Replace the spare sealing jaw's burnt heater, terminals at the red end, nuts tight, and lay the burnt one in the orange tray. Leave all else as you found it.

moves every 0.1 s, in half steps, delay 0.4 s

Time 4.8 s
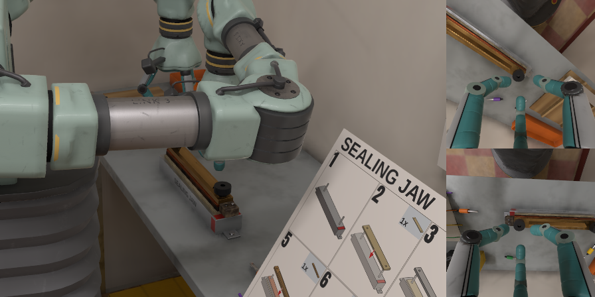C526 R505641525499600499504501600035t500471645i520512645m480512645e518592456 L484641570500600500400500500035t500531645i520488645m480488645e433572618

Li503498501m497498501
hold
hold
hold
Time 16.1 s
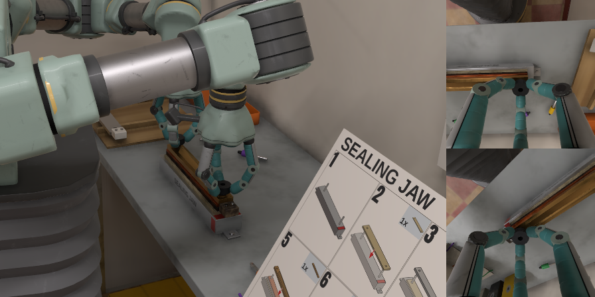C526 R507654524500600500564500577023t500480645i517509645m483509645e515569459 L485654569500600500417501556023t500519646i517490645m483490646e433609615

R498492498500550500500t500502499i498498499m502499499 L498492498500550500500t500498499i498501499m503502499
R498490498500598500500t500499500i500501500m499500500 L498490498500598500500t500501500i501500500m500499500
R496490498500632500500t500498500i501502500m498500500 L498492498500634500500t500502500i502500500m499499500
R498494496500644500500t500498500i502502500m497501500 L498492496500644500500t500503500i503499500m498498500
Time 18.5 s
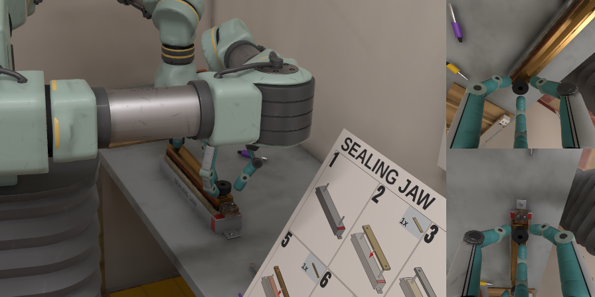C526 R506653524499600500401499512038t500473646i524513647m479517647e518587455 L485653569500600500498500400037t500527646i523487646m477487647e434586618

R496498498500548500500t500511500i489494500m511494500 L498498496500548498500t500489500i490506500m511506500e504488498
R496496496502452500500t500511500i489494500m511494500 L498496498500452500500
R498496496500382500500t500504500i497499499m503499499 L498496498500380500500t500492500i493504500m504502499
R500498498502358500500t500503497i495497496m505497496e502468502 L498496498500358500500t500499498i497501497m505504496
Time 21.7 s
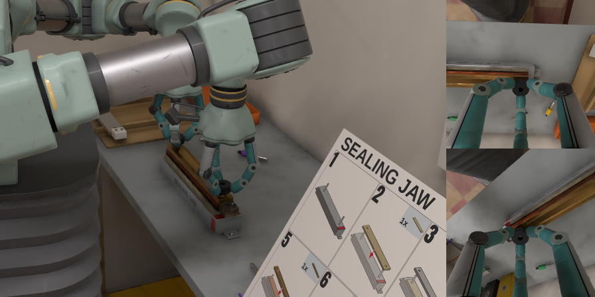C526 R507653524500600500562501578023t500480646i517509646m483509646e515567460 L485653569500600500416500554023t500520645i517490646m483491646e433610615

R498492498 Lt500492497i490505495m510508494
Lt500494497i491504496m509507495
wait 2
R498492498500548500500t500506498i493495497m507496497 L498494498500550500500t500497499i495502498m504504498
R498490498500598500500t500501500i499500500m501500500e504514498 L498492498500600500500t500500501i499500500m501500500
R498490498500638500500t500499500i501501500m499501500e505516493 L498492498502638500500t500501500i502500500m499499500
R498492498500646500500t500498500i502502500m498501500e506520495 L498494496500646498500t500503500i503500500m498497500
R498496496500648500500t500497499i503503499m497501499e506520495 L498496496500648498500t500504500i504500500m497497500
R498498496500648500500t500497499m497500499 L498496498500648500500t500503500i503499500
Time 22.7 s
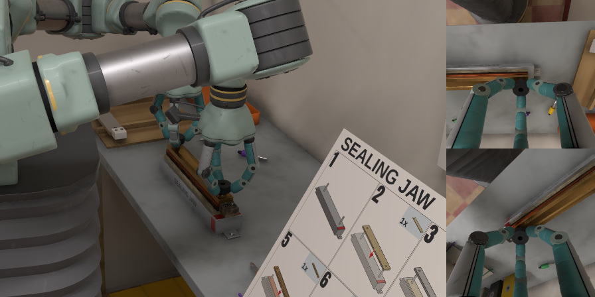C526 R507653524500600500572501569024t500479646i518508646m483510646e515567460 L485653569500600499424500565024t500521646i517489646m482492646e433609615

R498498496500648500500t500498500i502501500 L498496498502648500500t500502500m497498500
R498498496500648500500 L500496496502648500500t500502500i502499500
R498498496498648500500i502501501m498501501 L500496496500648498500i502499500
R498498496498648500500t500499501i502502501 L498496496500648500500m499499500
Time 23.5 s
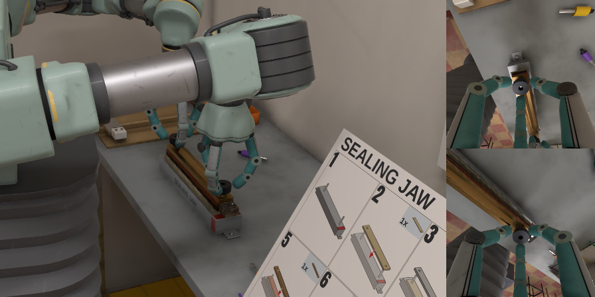C526 R507652525499600500553500415034t500475646i522512646m478512646e517573458 L485653569500600500580500560036t500526646i523487646m477487646e434597617

R498498498500648500500 L498496498500646498500
R498498498498648500500 L498496498500648498500
R498496498498648500500e502538498 L498498496500648500500
R498496498498648500500 L500496496502648500500
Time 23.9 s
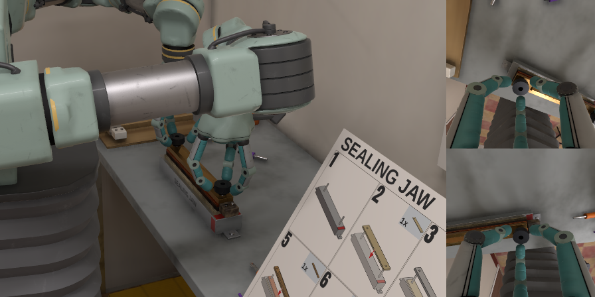C526 R507652525500600500466500406037t500474647i523513647m477513646e517577456 L485653569500600500597500475037t500527646i523487646m477487647e434592618

R500498496500648500500 L500496496502648500500
R500498496500648500500 L500496498500648500500
R500500496500648500500 L498500498500648500500
R498500498500648500500 L498500498500648500500
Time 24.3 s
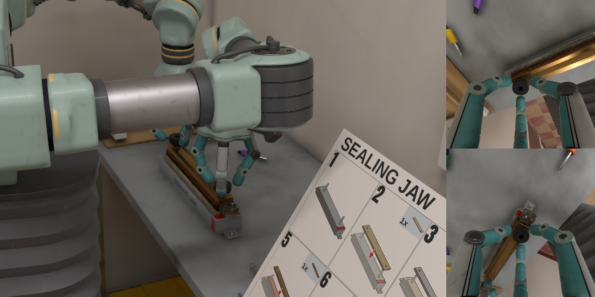C526 R507652525500600500405500468037t500473646i523513647m477513646e518582456 L485653569500600500541500409037t500527646i523487646m477487647e434588618

R498502498500648500500 L498500498500648498500e504476498
R498500498500632500500t500504500i496498500m503498500 L498498498500630500500t500497500i497501500m504502500
R498498498500548500500t500512500i489494500m510494500 L498498498500548500500t500489500i490505500m510506500
R500496498500452500500 L498496496500452500500m510506500
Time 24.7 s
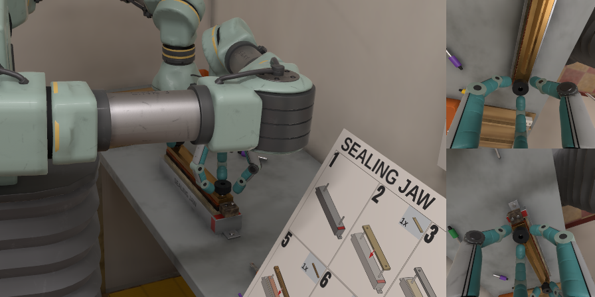C526 R507652524500600500416500554037t500473646i523513647m477513646e518589455 L485653569500600500454500411037t500527646i523487646m477487647e435584618

R498496498500380500500t500503500i498499499m503499500 L498496496500382500500i493504500m507504500
R498498498500356500500t500504496i494496495m505498496 L498498498500356500500t500498498i497502497m505503496
R498498498500352500500t500509494i488491492m511494493 L498498498500352500500t500495496i490505494m511508493
R500496498502352500500t500512493i485489491m514493491 L500498498500352500500t500490493i484508490m515511489
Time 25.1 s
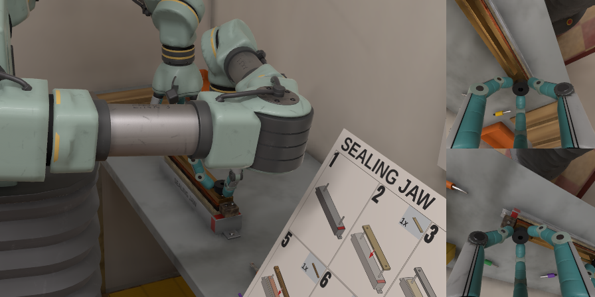C526 R507653525500600500460500592026t500479647i518511647m482510647e518595455 L485653569500600500413500451027t500521647i518489647m481489647e435580618

R500494498502352500500i486490492m513494493 L500496496500352500500m514511492
R500494498502352500500t500511495 L498496496500352500500t500490495i485506492m513510492
R498494498502352500500 L498494496500352500500
R498494498502352500500 L498494496500352500500m513510492e502518498
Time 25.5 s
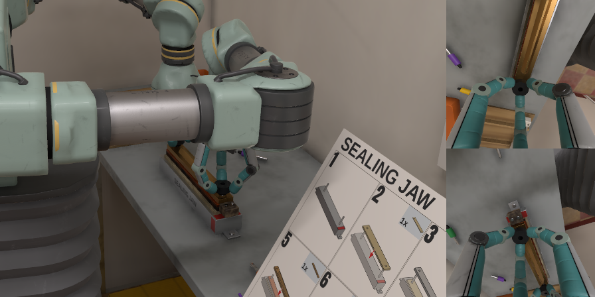C526 R507653524499600499405500532023t500480646i517511646m483509646e518589455 L485653569500600500478500402024t500520646i518491646m484489646e435584618

R498494498502352500500i486489492e497476506 L498494496500352500500
R498494498502352500500 L498494498500352500500
R498494498502352500500 L498496498500352500500
R498494498502352500500 L498494498500352500500
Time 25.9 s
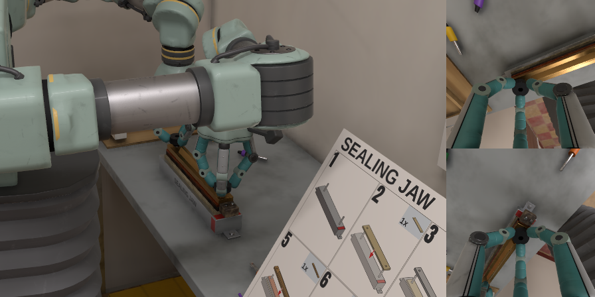C526 R507653524499600500416499445023t500481645i517511646m483510645e518582456 L485653569500600500562500422023t500520645i518491646m484490646e434589618

R498494498502352500500 L500494496500352500500
R498494498502352500500 L500494498500352500500i486505493m513510492
R498494498502352500500 L498494498500352500500
R498494498502352500500 L498494498500352500500
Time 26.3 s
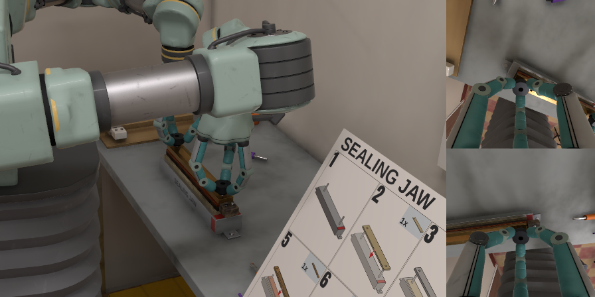C526 R507653524500600500490500400023t500481645i516511646m483510645e517577457 L485653569500600500600500500023t500520645i517491645m484490646e434593618

R498494498502352500500t500510496i488488492 L498494496500352500500
R498494498500352500500 L498496498500352500500
R498494498500352500500 L498496498500352500500
R498494498500352500500 L498494498500352500500
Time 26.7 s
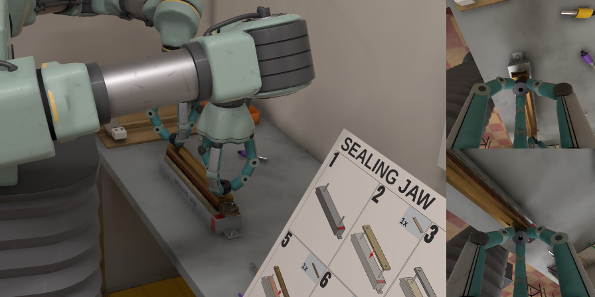C526 R507653524500600500572500430023t500481645i516511646m483510645e516573458 L485653569500600500562500578023t500520645i517491645m483490646e434598617

R498494498502352500500 L498494498500352500500
R498494498502360500500 L498494498500360502500
R498494498502400500500 L498496498500402500500t500490496m513511492
L498496498500450500500
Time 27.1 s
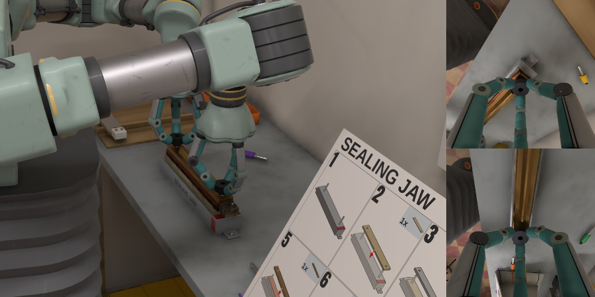C526 R507653524500600500599500513023t500480646i516510646m483509645e515569459 L485653569500600500477500597023t500520645i517491645m483490646e433603617

Rt500509496i490491494m511496495
R498496498500498500500t500508497i493492496m508497497
L498494498500500500500
hold
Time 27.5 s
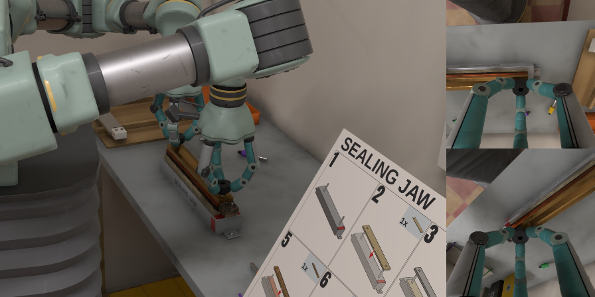C526 R507653525500600500564500577023t500480646i517509646m483509645e515567459 L485653569500600500417500556023t500520645i517490645m483491646e434609615

R498496498500508500500t500506497i494494496m506498497 L498494498500508500500t500492497i489504495m510508494
R498494498500550500500t500502499i498498499m502499499 L498494498500550500500t500497499i496501498m503503498
R498494498500598500500t500499500i501500500m499500500e504516500 L498494498500598500500t500501500i501500500m499500500
R498494498500634500500t500498500i502501500m498501500 L498494498500632500500t500502500i502500500m499499500
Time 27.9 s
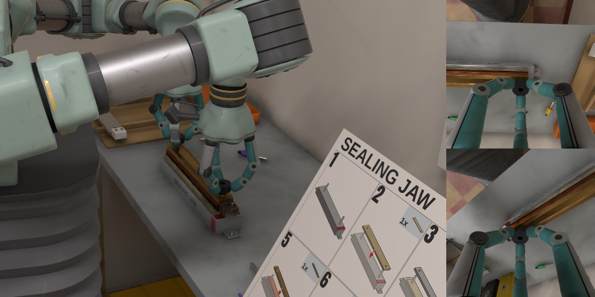C526 R507653525500600500562500579023t500479646i517509646m483509646e515567460 L485653569500600500416500554023t500520645i517490645m483491646e433609615

R498496496500646500500t500497500i503502500m497501500 L498494498500644500500t500503500i503500500m498498500
R498498496500648500500t500497500i503503500m497501500 L498496496500648500500t500503500i503499500
R498498496498648500500 L498498496500648498500t500502500i502499500
R498498496498648500500 L500498496500648498500m498499500
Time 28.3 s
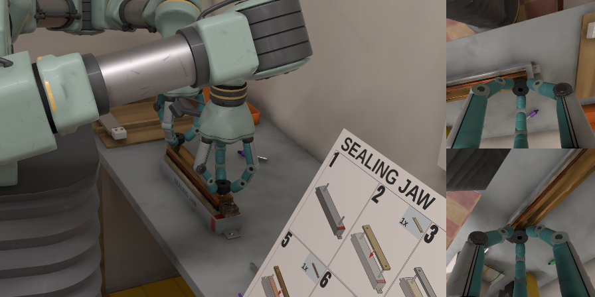C526 R507652525499600500585500552026t500478647i518509646m481510646e515567459 L485653569500600500440500580026t500521646i518489646m481490646e433607615

R498498496500648500500t500499500i502501500m499501500 L500496496500648498500t500501500i502499500m498498500
R498498498500648500500t500499500i502501500m499501500 L500496498502648500500t500502500m498498500
R500498496500648500500e506526495 L498496498502648500500t500502501i502499501
R500498496500648500500t500499500m499501500 L498498498500648500500t500502501
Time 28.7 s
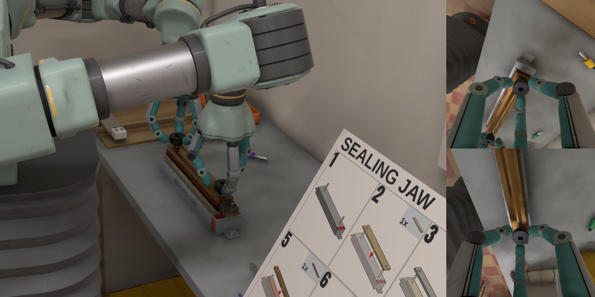C526 R507652525500600500594500466033t500475647i521512646m478512646e516570458 L485653569500600500524500597032t500524646i521488646m479489646e434601617

R500496496500648500500i501501500 L498496498500648498500
R498496498500648500500 L498496498500648498500
R498498498498648500500e504532496 L498496498500648498500
R498498498498648500500 L498498496500648500500
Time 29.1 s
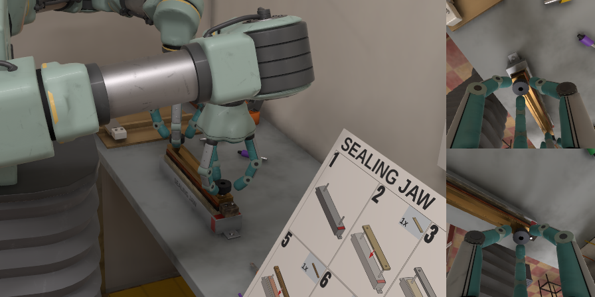C526 R507652525499600500532500405036t500474647i523513646m477513646e517573458 L485652569500600500591500541036t500526646i523487646m477487646e434596618

R498498496498648500500 L500498496502648500500
R498496498500648500500 L500496496502648500500
R498498496500648500500 L498496496500648500500
R498498496500648500500 L498496498500648500500
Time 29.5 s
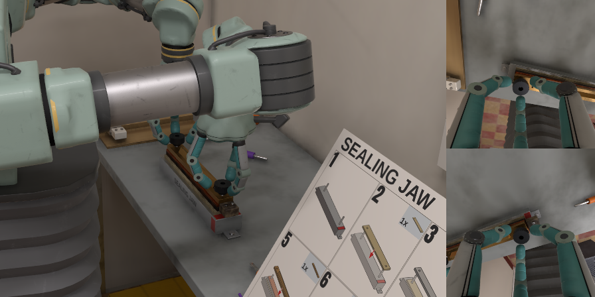C526 R507652525500600500446500416038t500473647i523513646m477513646e517578456 L485652570500600500589499454037t500527647i523487647m477487646e434591618

R498498498500648500500e500522502 L498498498500646500500e504472500
R498498498500648500500e498544502 L498498498500646498500
R500498498498648500500 L498498498500648500500
R500500496498648500500 L500498498500648500500
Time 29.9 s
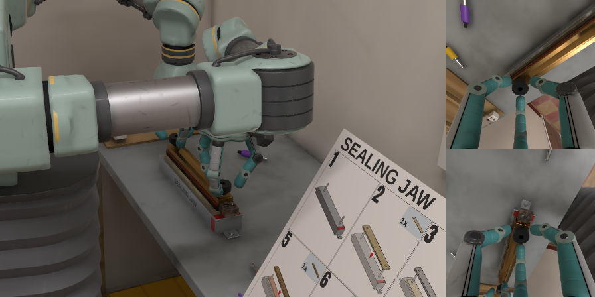C526 R507652525500600500401500490038t500473647i524513646m477513646e518583456 L485652569500600500520500402037t500527647i523487647m477487646e435587618

R500500496500648500500 L500500498502648500500
R498500498500646500500 L500498496500648498500
R498498498500638500500 L498498496500640500500
R498498498500598500500 L498496496500598500500
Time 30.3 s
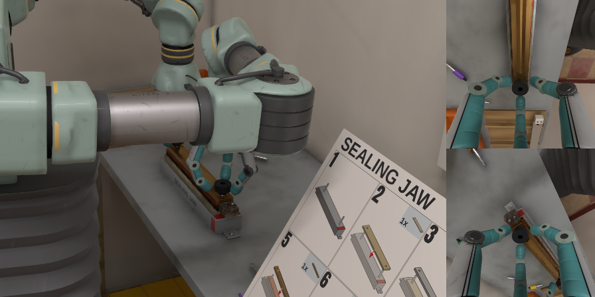C526 R507652525500600500430500572038t500473647i524514646m477513646e518590455 L485653569500600500436500423037t500527647i523487647m477487646e435582618

Rt500504500i497498500m503499500 L498498498500550500500t500496500i497503500m503502500
R498498496500514500500t500512500i490495500m510495500 L496498496t500488500i491509500m510506500
Rt500512500i490495500 Lt500488500i491510500
Rt500505500i491495500m509495500 Lt500498499i499506499m503502500
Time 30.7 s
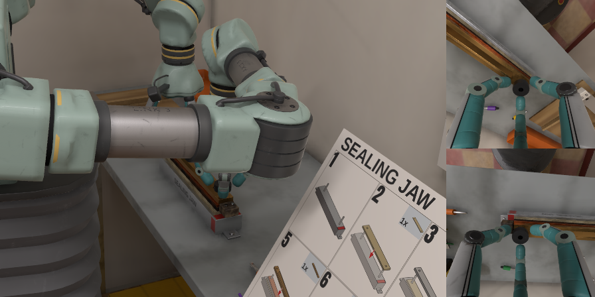C526 R507653525500600500509500600038t500473647i524514646m477513646e517597455 L485653569500600500400500500037t500527647i522484647m477487646e435578618

Rt500503498i498498498m502498498 Lt500498497i497503497m504503497
Rt500508495i492494494m509495494 Lt500493495i491507493m510507493
Rt500514492i486491490m514492490 Lt500488494i486508491m514509491
hold
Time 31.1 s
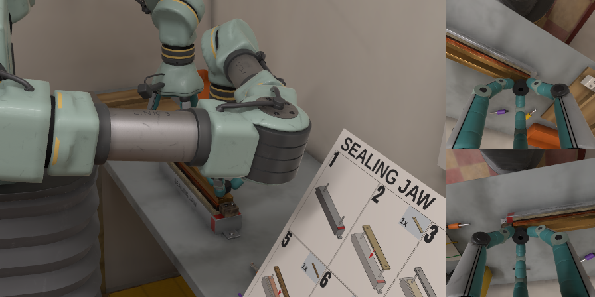C526 R507653524500600500522500598024t500480648i517511647m483511647e517599455 L485653569500600499401501513025t500520648i516488648m482489648e435578617

Rt500513494i487492493m513493493 Lm512508493
Li487506493
hold
hold
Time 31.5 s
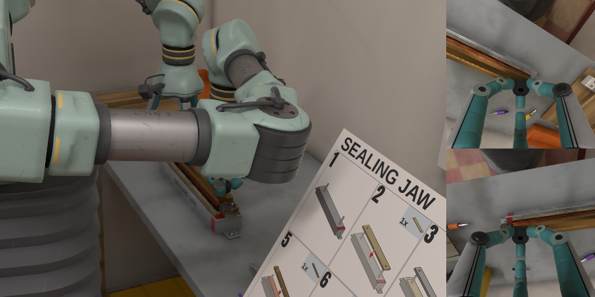C526 R507653525499600500522500598023t500480646i517510646m484509645e517599455 L485653569500600499401500512023t500520646i516489646m483490646e436578617

hold
hold
L498494498
hold
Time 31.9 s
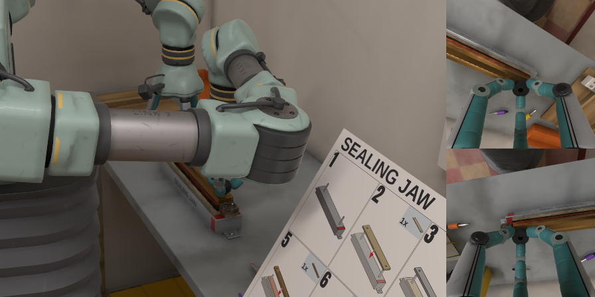C526 R507653524499600500522500598023t500480646i517510646m484510645e517599455 L485653569500600499401500512023t500520646i516489645m483490646e436578617

Lm513509492
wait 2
R498494498500450500500 L498494496500450500500
R498494498502400500500 L498494496500400500500t500490496i487506494
R498494498502362498500 L498494498500362500500
R498494498502354498500 L498494498500354500500
R498494498502352500500 L498494498500352500500
R498494498500352500500 L498494498500352500500
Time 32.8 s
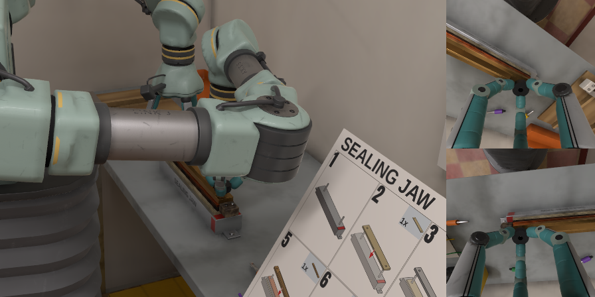C526 R507653524499600500508500600023t500480646i517510646m484510645e517598455 L485653569500600499400500498023t500520646i516488645m483490645e436578617

R500494498500352500500e500468504 L498494498500352500500e502516500
R498494498502352500500i487491492m512492493 L498494496500352500500
R498496498502352500500 L498494496500352502500
R498494498502352500500 L498494496500352502500i486505493
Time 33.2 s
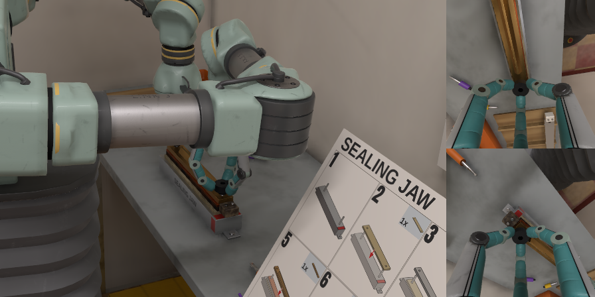C526 R507653525500600500428500569023t500480646i517510646m484510645e518591455 L485653569500600499438500422023t500519646i515488646m483490645e435582618

R498494498502352498500 L498494498500352500500
R498494498502352500500 L498494496500352500500
R498494498500352500500 L498494496500352500500
R500494498500352500500 L498494496500352500500
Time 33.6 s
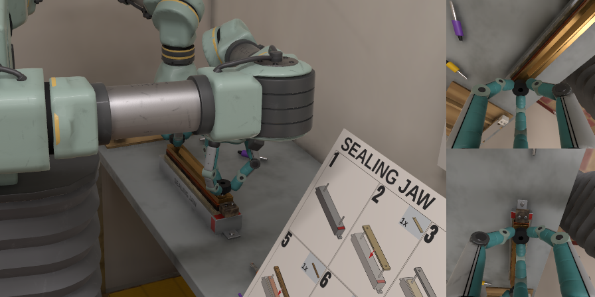C526 R507653525500600500401500487023t500481646i517510646m484510645e518585455 L485653569500600500522500403023t500519646i516488646m483490645e435585618

R498494498502352500500 L498494496500352500500
R498494498502352500500 L498494496500352500500
R498494498502352500500 L498494496500352500500
R498494498502352500500t500511495i488489493m513491493 L498494496500352502500
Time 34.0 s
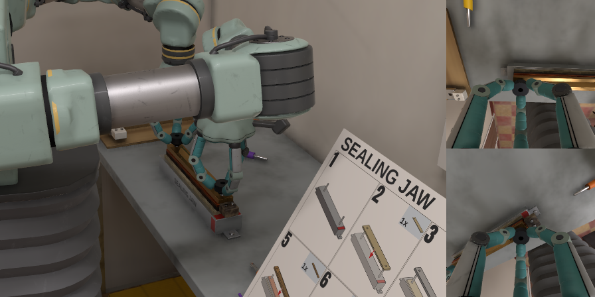C526 R507653525499600500448499414023t500481646i517510645m484510645e518579456 L485653570500600500590500457023t500519646i515487645m483491645e434590618

R500494498502352500500 L498494496500352502500
R500494498502352500500 L498494496500352500500
R500494498502352500500 L498494496500352500500
R498494498502352500500 L498494496500352500500
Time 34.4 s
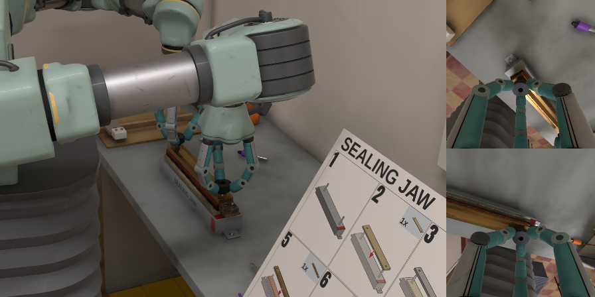C526 R507653525499600500535500406023t500481646i517511645m483510646e517574458 L485653570501600500590500544023t500519646i515487645m483491645e434595618

R498496498502352498500 L498494498500352500500
R498496498502352498500 L498494498500352500500i489507494m515507492
R498496498500352500500 L498496498500352500500
R498496498500360500500 L500498498498360500500
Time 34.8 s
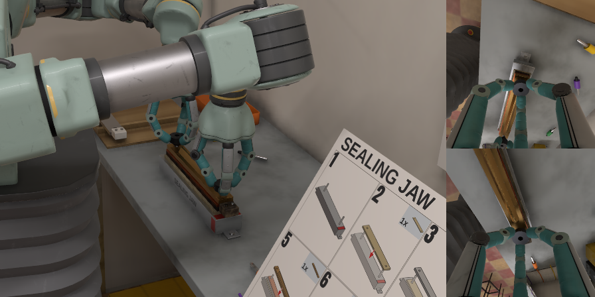C526 R507653524499600500595501469023t500481646i516510645m482509646e516570458 L485653569500600500522500598023t500519646i515487645m482491645e433600617

R498496498500402500500 L500498498500402500500
R498496498500450500500 L500496498500450500500
R498492498 L498492496
R498490498 L498490496
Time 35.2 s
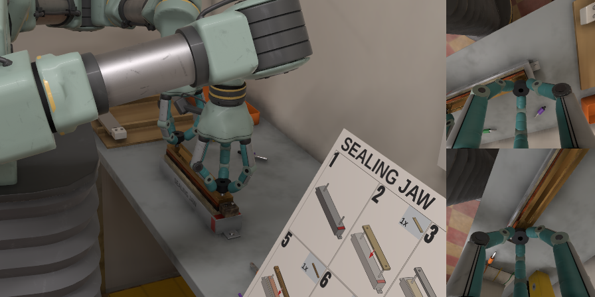C526 R507652525500600500584500555023t500480646i517509645m483509645e515567459 L485652569500600500437500578023t500519646i514487645m482491645e433605616

R498486498 L498486498
R498482498 L498482498
R500478498 L498478498
R500476496 L498476498
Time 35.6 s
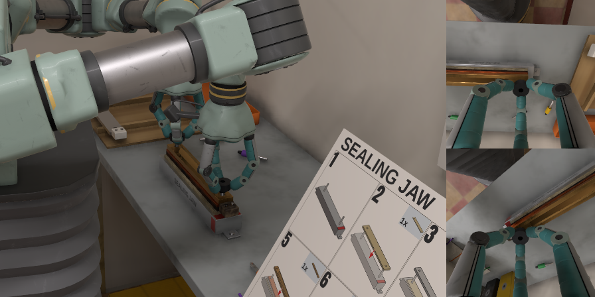C526 R507652525500600500562501579023t500480646i517509645m483509645e514566460 L485652569500600500416500554023t500519646i514487645m482491645e434609615

R498478496 L498478498m515506492
R498482496 L498482496
L500486496
hold
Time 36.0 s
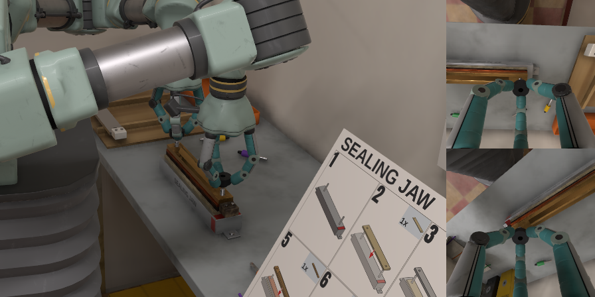C526 R507649525500600500562500578023t500480646i517509645m483509645e514564460 L485649569500600500416500554023t500519646i514487645m482491645e434607615

L500496498
hold
hold
hold
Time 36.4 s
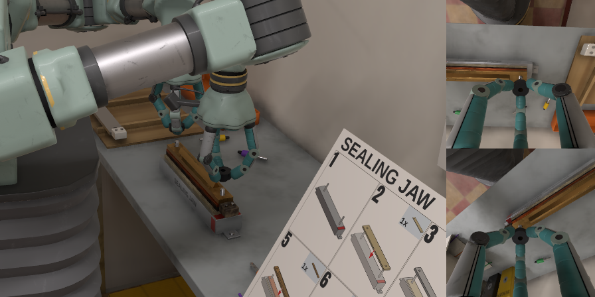C526 R507647525500600500562501578023t500480646i517509645m483509645e514563459 L485647569500600500416500554023t500519646i515487645m483491645e435606615

hold
R498500496 L498498496
Lt499490495i489507495
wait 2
R494496485502504500500 L484498502
R486496469502510500500 L468498506500502500500
